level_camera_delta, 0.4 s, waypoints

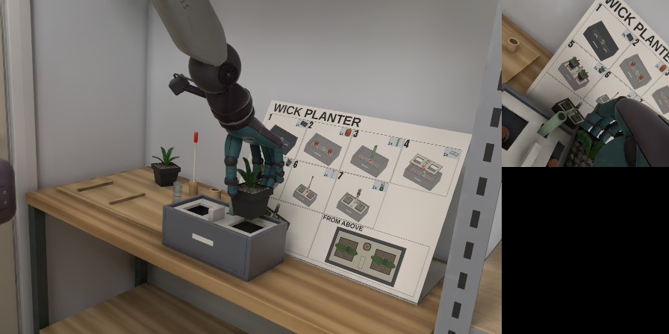R 10 263 843, 1 100 0, 61 0 79, 52, tips 15 13 124, 21 81 125, 4 81 125, -12 81 122, -28 90 109. Base. Camera 410, 2 26 96, 100 -7 0

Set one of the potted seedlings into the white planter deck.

R500525500500499500486t500515498i500491499m500495499r500497500l500500500 B500500500
